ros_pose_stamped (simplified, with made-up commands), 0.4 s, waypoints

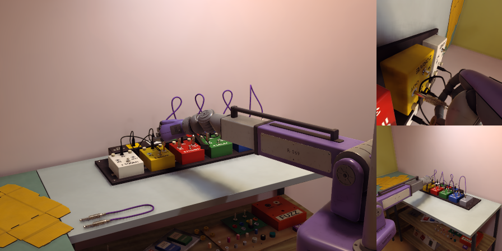R 866 -88 111, 83 -36 -42, 39 92 -1, 0, tips 17 37 104, 19 57 104, 7 32 70, -8 29 64, -18 31 57. Base. Camera -370 1192 797, 61 -71 -34, -76 -65 -2
pose: {position: {x: 0.8657, y: -0.0881, z: 0.1106}, orientation: {x: 0.167, y: 0.827, z: -0.113, w: 0.525}}
gripper: {position: 0.0000}
thumb: {thumb_x: 0.0169, thumb_y: 0.0368, thumb_z: 0.1036}
index: {index_x: 0.0190, index_y: 0.0573, index_z: 0.1039}
middle: {middle_x: 0.0068, middle_y: 0.0324, middle_z: 0.0701}
ring: {ring_x: -0.0082, ring_y: 0.0291, ring_z: 0.0641}
little: {little_x: -0.0176, little_y: 0.0305, little_z: 0.0566}
base: {forward: 0.0000, left: 0.0000, turn_left: 0.000}

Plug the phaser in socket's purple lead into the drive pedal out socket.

pose: {position: {x: 0.8653, y: -0.0876, z: 0.1042}, orientation: {x: 0.166, y: 0.826, z: -0.114, w: 0.526}}
gripper: {position: 0.0006}
thumb: {thumb_x: 0.0193, thumb_y: 0.0524, thumb_z: 0.0941}
index: {index_x: 0.0230, index_y: 0.0403, index_z: 0.0915}
middle: {middle_x: 0.0067, middle_y: 0.0324, middle_z: 0.0708}
ring: {ring_x: -0.0086, ring_y: 0.0293, ring_z: 0.0629}
little: {little_x: -0.0169, little_y: 0.0305, little_z: 0.0570}
base: {forward: -0.0001, left: 0.0000, turn_left: 0.000}
